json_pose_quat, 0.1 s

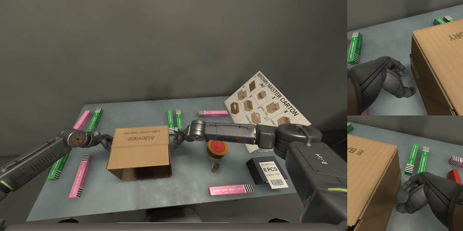R 447 -6 96, -34 48 -81, 92 -2 -40, 40, tips 13 13 104, 18 65 105, 4 65 105, -10 66 102, -23 68 91. L 428 305 95, -28 -51 -81, -90 -14 40, 40, tips 14 -13 105, 18 -66 105, 3 -66 105, -10 -67 102, -23 -68 92. Base. Head 0 50. Camera 132 1 706, 64 0 -77, 0 -100 0
{"right": {"position": [0.447, -0.006, 0.096], "rotation": [0.308, -0.714, -0.628, -0.029], "gripper": 0.040, "thumb": [0.013, 0.013, 0.104], "index": [0.018, 0.065, 0.105], "middle": [0.004, 0.065, 0.105], "ring": [-0.010, 0.066, 0.102], "little": [-0.023, 0.068, 0.091]}, "left": {"position": [0.428, 0.305, 0.095], "rotation": [0.304, 0.755, -0.579, 0.048], "gripper": 0.040, "thumb": [0.014, -0.013, 0.105], "index": [0.018, -0.066, 0.105], "middle": [0.003, -0.066, 0.105], "ring": [-0.010, -0.067, 0.102], "little": [-0.023, -0.068, 0.092]}, "base": [0.000, 0.000, 0.000], "head": [-0.001, 0.871]}

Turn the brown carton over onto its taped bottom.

{"right": {"position": [0.446, -0.006, 0.096], "rotation": [0.229, -0.702, -0.663, -0.127]}, "left": {"position": [0.427, 0.306, 0.095], "rotation": [0.217, 0.744, -0.615, 0.144], "thumb": [0.013, -0.013, 0.104], "ring": [-0.010, -0.066, 0.102], "little": [-0.023, -0.067, 0.092]}}
